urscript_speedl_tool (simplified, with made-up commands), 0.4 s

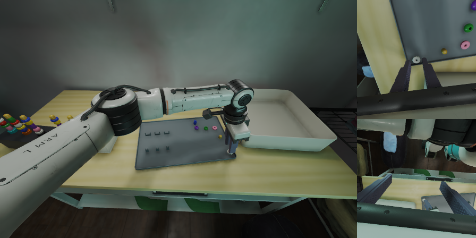R 292 146 18, 0 100 0, -99 0 11, 128. L 211 447 302, 20 98 1, -9 1 100, 30. Base. Camera 501, 0 70 72, 100 0 0

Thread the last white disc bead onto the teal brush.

right: speedl(in_tool([0.000, 0.000, 0.000, 0.00, 0.00, 0.00]), a=5)
right: rq_move(0)
left: speedl(in_tool([-0.012, -0.003, 0.008, 0.01, 0.00, 0.04]), a=5)
left: rq_move(195)
set_base([0.000, 0.000, 0.000])
